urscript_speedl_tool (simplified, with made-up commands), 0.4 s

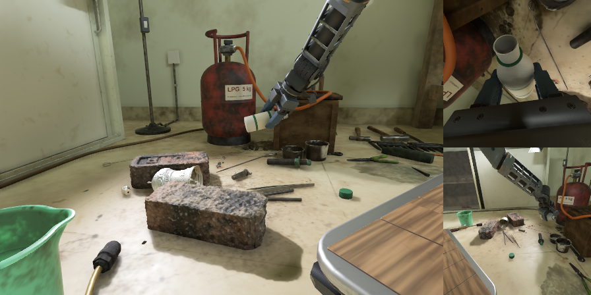R 156 142 865, -44 76 49, 17 60 -78, 54. Camera 291, -1 27 96, 100 2 0

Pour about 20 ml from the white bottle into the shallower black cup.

speedl(in_tool([-0.006, -0.012, -0.013, 0.09, -0.22, 0.13]), a=5)
rq_move(124)
